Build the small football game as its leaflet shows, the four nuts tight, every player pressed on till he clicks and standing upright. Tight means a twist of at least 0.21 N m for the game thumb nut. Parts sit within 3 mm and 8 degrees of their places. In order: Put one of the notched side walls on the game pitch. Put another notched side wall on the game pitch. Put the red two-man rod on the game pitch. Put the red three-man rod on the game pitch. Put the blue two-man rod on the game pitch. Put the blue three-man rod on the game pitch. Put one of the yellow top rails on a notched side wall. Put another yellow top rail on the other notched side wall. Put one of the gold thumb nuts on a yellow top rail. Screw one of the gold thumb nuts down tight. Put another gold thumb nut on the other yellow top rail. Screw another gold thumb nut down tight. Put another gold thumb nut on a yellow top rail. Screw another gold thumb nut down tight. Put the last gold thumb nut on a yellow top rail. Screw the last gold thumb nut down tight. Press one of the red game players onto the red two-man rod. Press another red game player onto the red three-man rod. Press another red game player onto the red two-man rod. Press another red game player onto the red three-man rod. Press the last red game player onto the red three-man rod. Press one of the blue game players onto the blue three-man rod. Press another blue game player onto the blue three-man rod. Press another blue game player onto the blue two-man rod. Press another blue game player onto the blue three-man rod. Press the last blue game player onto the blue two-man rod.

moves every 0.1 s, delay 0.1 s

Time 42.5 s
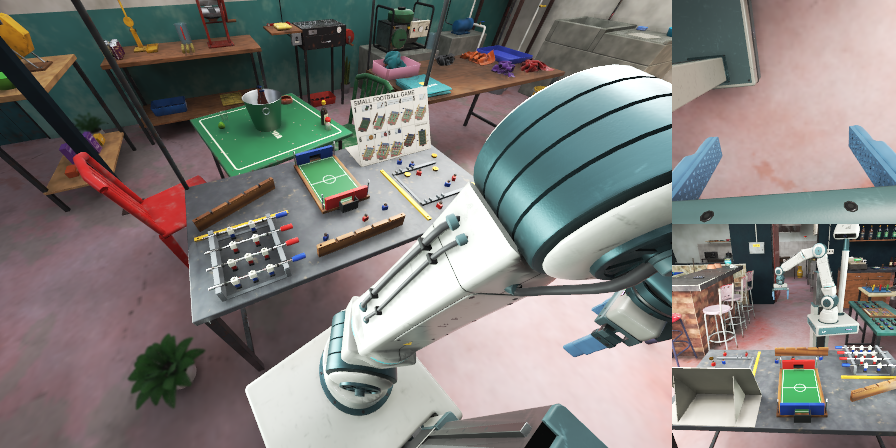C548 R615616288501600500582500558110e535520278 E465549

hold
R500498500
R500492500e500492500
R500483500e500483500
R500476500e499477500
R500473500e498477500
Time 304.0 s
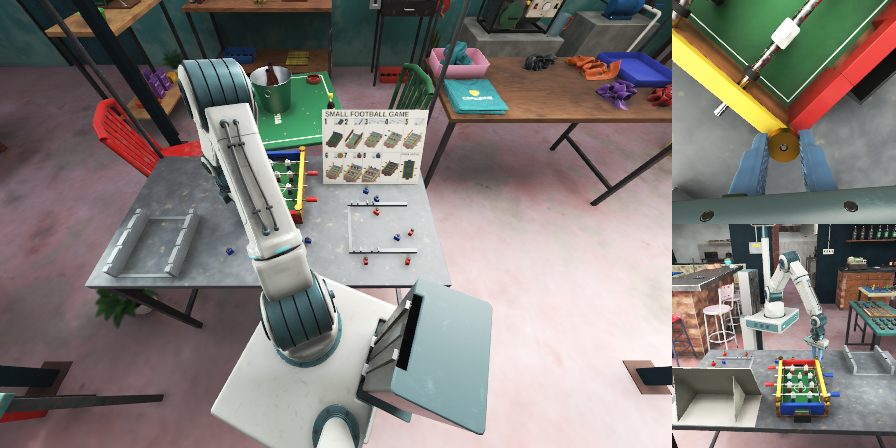C556 R410679387499600501574501432025e450551348 E433556

R502501502500525499500
R502501501500520500500
R502501501500515500500
R500500500500496500500
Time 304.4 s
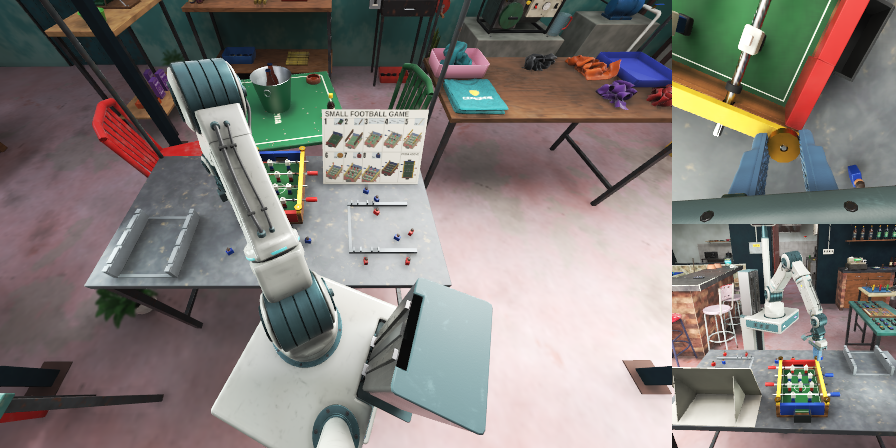C556 R410679387499600500550501413026e447550346 E433556

hold
hold
hold
hold
R500500500500499500515
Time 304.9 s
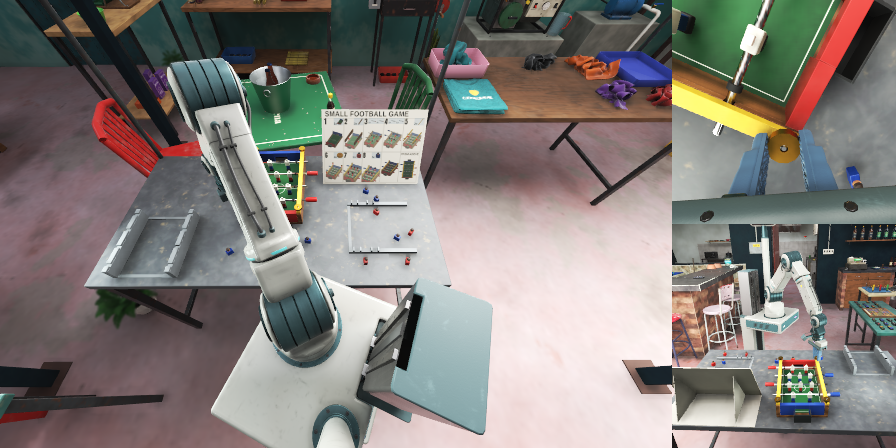C556 R410679387499600500554501416025e447550346 E433556

hold
hold
hold
R500498500
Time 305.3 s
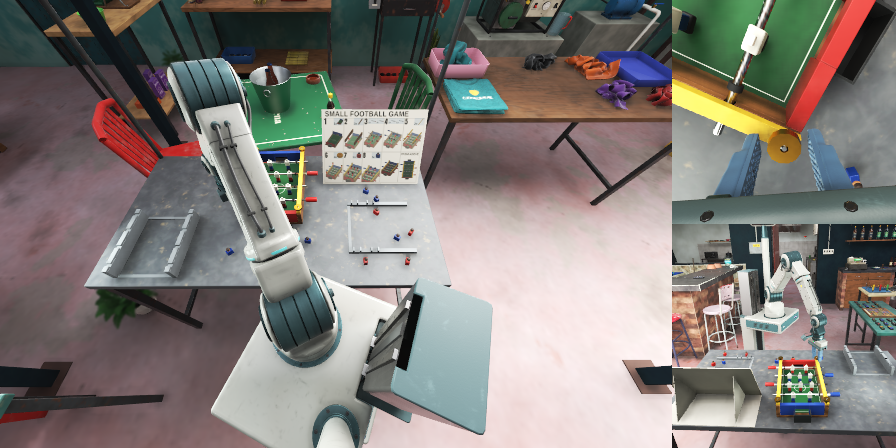C556 R410679387499600500554501416040e447550346 E433556

R500493500
R502485498500498500500
R508475493500492500500
R517470487500483500500
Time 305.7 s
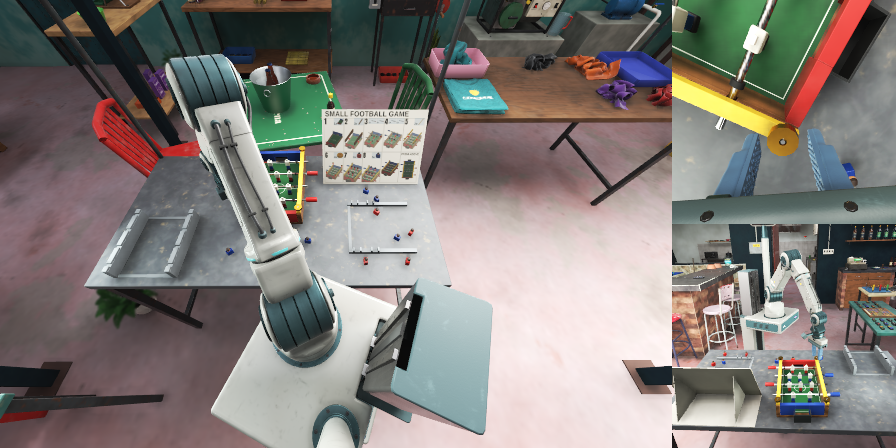C556 R411675386499600500556501417040e448549345 E433556

R531476477500471499500
R540490469500460499500e535478488
R546509464500454500500e533486496
R548523463500453500500e526495503
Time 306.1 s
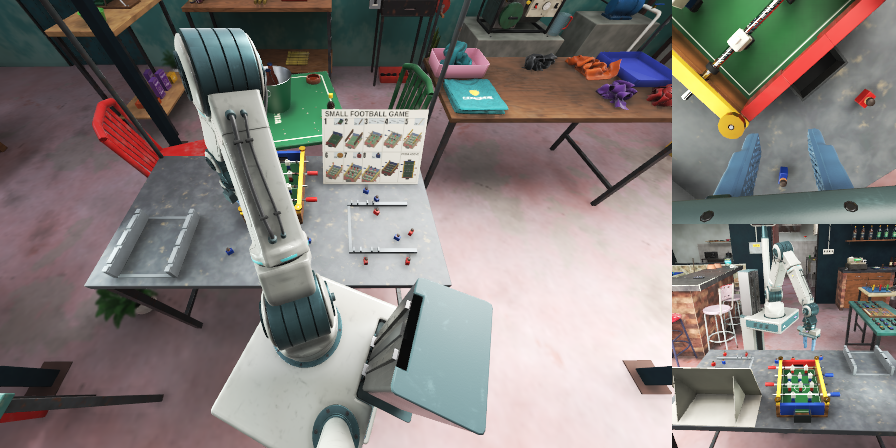C556 R424667377500600501586501450040e459538339 E433556

R546535463500454499500e515504509
R540537466500459499500e505510512
R530530475499469500500e498510511
R519518485500481500500e495506507
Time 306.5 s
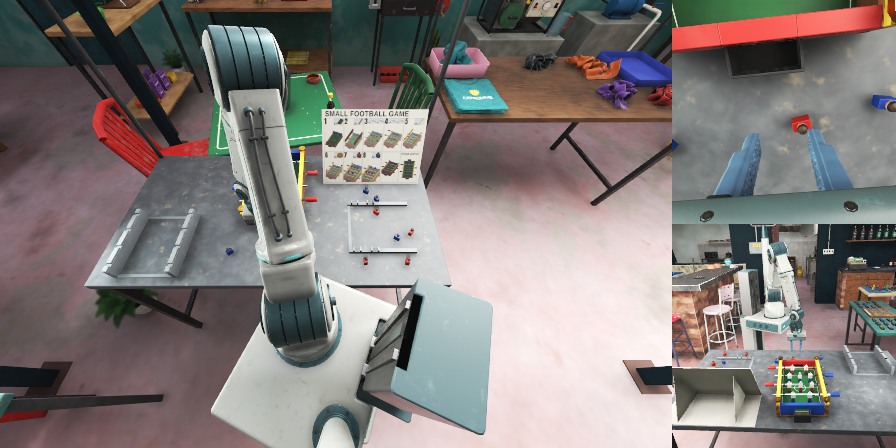C556 R441681363500600501600500508040e466539341 E433556

R509508493500491500500e496503503
Re498501500
R500500500
hold
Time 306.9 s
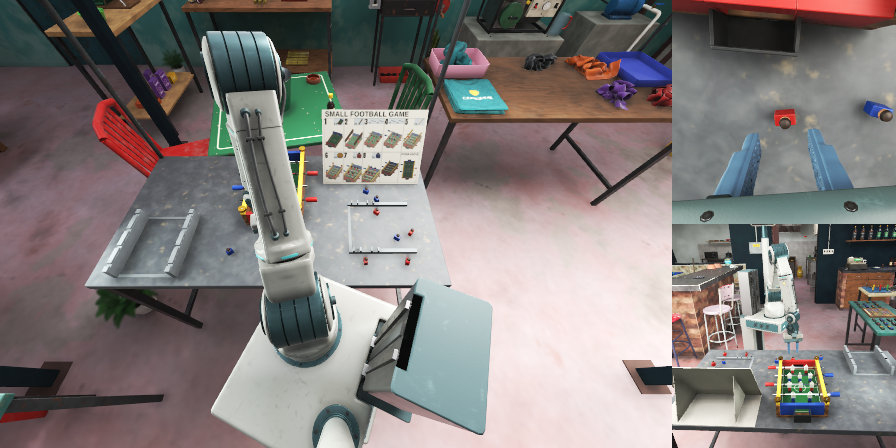C556 R445684360499600501598501521040e465541343 E433556

hold
R500511501
R501526502
R500534501
R500530501
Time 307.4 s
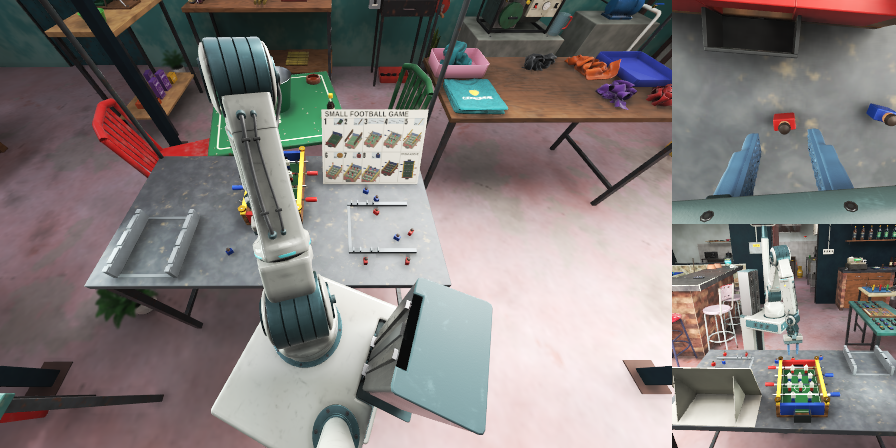C556 R445689361499600501598500520040e461544346 E433556

R500521500
R500513500
R500507500
hold
